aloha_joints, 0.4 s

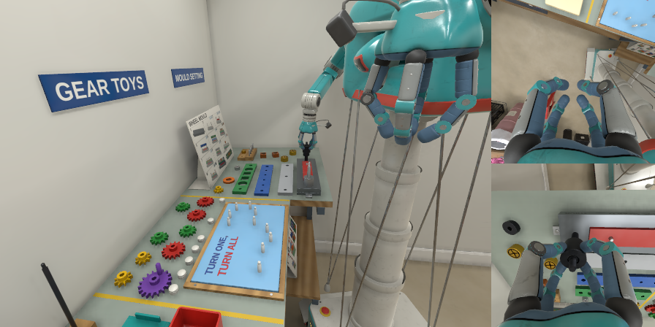R joints -15 71 -37 130 34 -69 22, 172 -401 107, 4 -7 -100, 87 50 -1, 30, tips 0 -22 122, 23 0 122, 0 22 122, -21 0 122. L joints 32 100 -29 129 -80 84 -2, 314 413 399, 1 0 -100, 72 -70 0, 21, tips 0 18 123, 18 0 123, 0 -17 123, -17 0 123. Torso joints 651. Base. Camera 510 667 477, -3 -93 -37, -100 6 -7
[0.560, 1.751, -0.508, 2.246, -1.398, 1.471, -0.037, 0.17, 0.000, 0.018, 0.123, 0.018, 0.000, 0.123, 0.000, -0.017, 0.123, -0.017, 0.000, 0.123, -0.265, 1.236, -0.650, 2.264, 0.599, -1.211, 0.381, 0.24, 0.000, -0.022, 0.122, 0.023, 0.000, 0.122, 0.000, 0.022, 0.122, -0.021, 0.000, 0.122, 0.651, 0.000, 0.000, 0.000]

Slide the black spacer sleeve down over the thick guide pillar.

[0.558, 1.752, -0.508, 2.245, -1.398, 1.469, -0.038, 0.17, 0.000, 0.018, 0.122, 0.018, 0.000, 0.123, 0.000, -0.017, 0.122, -0.018, 0.000, 0.123, -0.247, 1.156, -0.700, 2.153, 0.547, -1.170, 0.345, 0.12, 0.000, 0.004, 0.106, -0.011, 0.004, 0.098, 0.001, -0.013, 0.098, 0.013, 0.004, 0.099, 0.651, 0.000, 0.000, 0.001]
